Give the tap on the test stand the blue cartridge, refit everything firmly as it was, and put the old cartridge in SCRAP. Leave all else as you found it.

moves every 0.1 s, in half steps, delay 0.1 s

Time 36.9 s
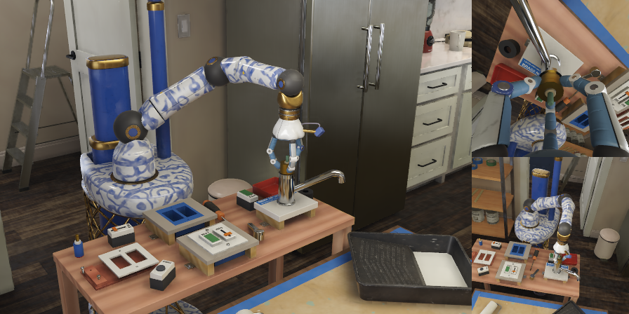C521 R542650626500600500442500418033t500476645i521513646m479512646e488592687

R498496501502386499500
R498496501502386499500
R498496501502386499500
R498496501502386499500
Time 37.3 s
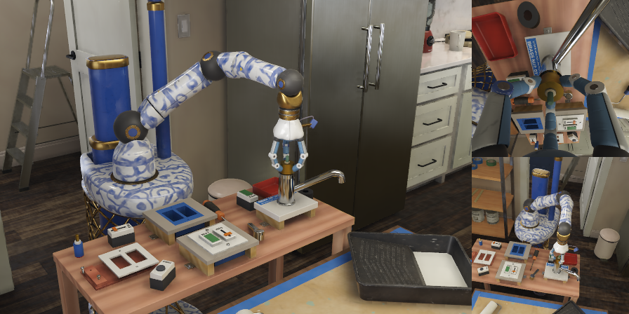C521 R542650626500600500522500402033t500476645i521513646m479512646e485587685

R498496501502386499500
R499496503502386499500
R499496503502386499500
R498496501502386499500
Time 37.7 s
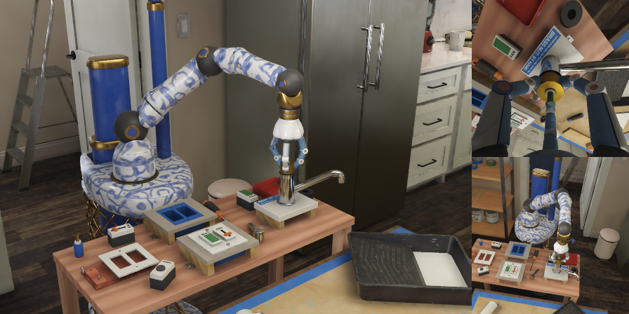C521 R542650626500600500587500451033t500476645i521513646m479512646e482583682

R498496501502386499500
R499496503502386499500
R499496503503386501500
R499496503502386499500e494492490
